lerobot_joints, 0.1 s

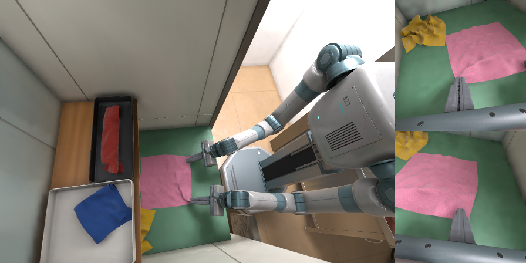R joints 4 -6 -23 101 -20 -68 23, 613 -56 818, 67 -1 -74, -1 -100 0, 0. L joints 3 0 -9 110 1 -70 -1, 615 155 842, 66 -12 -74, -17 -98 0, 2. Torso joints 848. Base. Camera 723 210 1850, -16 -38 -91, -98 14 12
{"right_j1.pos": 4.2, "right_j2.pos": -6.2, "right_j3.pos": -22.6, "right_j4.pos": 101.0, "right_j5.pos": -20.3, "right_j6.pos": -68.0, "right_j7.pos": 22.8, "right_grip.pos": 0, "left_j1.pos": 2.7, "left_j2.pos": 0.1, "left_j3.pos": -8.7, "left_j4.pos": 109.7, "left_j5.pos": 1.4, "left_j6.pos": -70.1, "left_j7.pos": -1.2, "left_grip.pos": 1, "t1.pos": 847.8, "forward.pos": 0.0, "left.pos": 0.0, "turn_left.pos": 0.0}

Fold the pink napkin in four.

{"right_j1.pos": 4.3, "right_j2.pos": -6.3, "right_j3.pos": -22.6, "right_j4.pos": 101.4, "right_j5.pos": -20.1, "right_j6.pos": -68.6, "right_j7.pos": 22.6, "right_grip.pos": 0, "left_j1.pos": 2.7, "left_j2.pos": 0.1, "left_j3.pos": -8.7, "left_j4.pos": 109.7, "left_j5.pos": 1.4, "left_j6.pos": -70.1, "left_j7.pos": -1.2, "left_grip.pos": 0, "t1.pos": 847.6, "forward.pos": 0.1, "left.pos": -0.1, "turn_left.pos": 0.0}
